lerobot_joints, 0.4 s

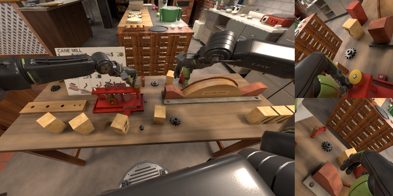R joints 123 70 -107 127 -104 74 -122, 438 -268 1005, 0 0 -100, 100 0 0, 56, tips 15 11 124, 24 83 126, 6 82 125, -10 40 66, -21 39 59. L joints 105 22 -109 90 92 -35 17, 540 -39 935, 7 -8 -99, -58 81 -11, 0, tips 12 -42 122, 22 -42 123, 6 -52 126, -10 -42 60, -21 -41 54. Torso joints 351. Base. Camera 100 -19 1317, 64 -15 -76, -23 -97 0
{"right_j1.pos": 122.6, "right_j2.pos": 70.3, "right_j3.pos": -107.2, "right_j4.pos": 126.5, "right_j5.pos": -104.3, "right_j6.pos": 73.9, "right_j7.pos": -121.5, "right_grip.pos": 59, "right_thumb_x.pos": 15.1, "right_thumb_y.pos": 11.0, "right_thumb_z.pos": 124.3, "right_index_x.pos": 23.6, "right_index_y.pos": 82.5, "right_index_z.pos": 125.6, "right_middle_x.pos": 5.9, "right_middle_y.pos": 82.5, "right_middle_z.pos": 125.2, "right_ring_x.pos": -9.9, "right_ring_y.pos": 40.1, "right_ring_z.pos": 66.2, "right_little_x.pos": -21.1, "right_little_y.pos": 39.0, "right_little_z.pos": 59.4, "left_j1.pos": 104.8, "left_j2.pos": 21.9, "left_j3.pos": -108.9, "left_j4.pos": 89.9, "left_j5.pos": 91.7, "left_j6.pos": -35.0, "left_j7.pos": 17.1, "left_grip.pos": 0, "left_thumb_x.pos": 11.6, "left_thumb_y.pos": -42.1, "left_thumb_z.pos": 122.2, "left_index_x.pos": 22.1, "left_index_y.pos": -42.5, "left_index_z.pos": 122.8, "left_middle_x.pos": 5.7, "left_middle_y.pos": -52.4, "left_middle_z.pos": 126.1, "left_ring_x.pos": -10.2, "left_ring_y.pos": -41.6, "left_ring_z.pos": 59.8, "left_little_x.pos": -21.4, "left_little_y.pos": -40.6, "left_little_z.pos": 54.0, "t1.pos": 351.3, "forward.pos": 0.0, "left.pos": 0.0, "turn_left.pos": 0.0}

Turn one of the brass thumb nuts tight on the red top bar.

{"right_j1.pos": 122.8, "right_j2.pos": 70.6, "right_j3.pos": -107.1, "right_j4.pos": 127.1, "right_j5.pos": -104.4, "right_j6.pos": 74.1, "right_j7.pos": -121.3, "right_grip.pos": 59, "right_thumb_x.pos": 15.0, "right_thumb_y.pos": 11.2, "right_thumb_z.pos": 124.3, "right_index_x.pos": 23.5, "right_index_y.pos": 82.7, "right_index_z.pos": 125.6, "right_middle_x.pos": 5.9, "right_middle_y.pos": 82.9, "right_middle_z.pos": 125.2, "right_ring_x.pos": -10.0, "right_ring_y.pos": 40.1, "right_ring_z.pos": 65.7, "right_little_x.pos": -21.6, "right_little_y.pos": 39.1, "right_little_z.pos": 58.9, "left_j1.pos": 106.4, "left_j2.pos": 17.0, "left_j3.pos": -110.1, "left_j4.pos": 90.5, "left_j5.pos": 87.8, "left_j6.pos": -33.9, "left_j7.pos": 25.5, "left_grip.pos": 0, "left_thumb_x.pos": 14.6, "left_thumb_y.pos": -41.9, "left_thumb_z.pos": 122.0, "left_index_x.pos": 25.5, "left_index_y.pos": -48.9, "left_index_z.pos": 125.0, "left_middle_x.pos": 5.9, "left_middle_y.pos": -50.2, "left_middle_z.pos": 124.9, "left_ring_x.pos": -10.3, "left_ring_y.pos": -41.6, "left_ring_z.pos": 59.7, "left_little_x.pos": -21.2, "left_little_y.pos": -40.6, "left_little_z.pos": 54.5, "t1.pos": 352.2, "forward.pos": -0.2, "left.pos": 0.0, "turn_left.pos": 0.0}
